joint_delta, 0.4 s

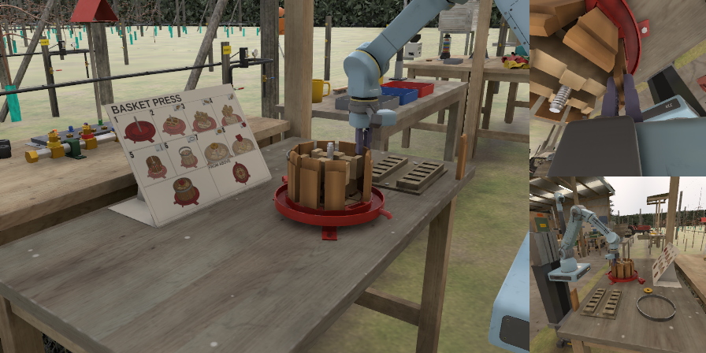R joints 21 32 12 103 -23 54 18, 554 -103 950, 0 1 -100, -59 -81 0, 8. Torso joints 506. Base. Camera 93 908 1256, 56 -76 -32, -81 -59 -1

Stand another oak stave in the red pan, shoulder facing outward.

R499501500502499496499510 B500500500
